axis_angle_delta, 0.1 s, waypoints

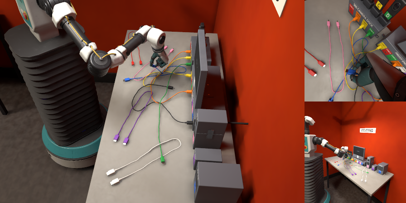R 378 -438 88, -37 33 -87, 84 -29 -47, 5, tips 16 33 124, 16 61 126, 7 45 63, -10 42 56, -22 42 51. Base. Camera -367 -1384 1089, 42 54 -73, 79 -61 0

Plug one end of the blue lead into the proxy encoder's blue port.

position: 0.2 -1.4 0.0; rotation: -0.50 0.04 -0.87 6.3; gripper: 0.0; thumb: 0.1 0.8 -0.2; index: 0.1 -1.0 -0.3; middle: 0.0 -0.1 0.1; ring: 0.0 0.1 -0.1; little: 0.1 -0.1 0.0
base: 0.0 0.0 0.0
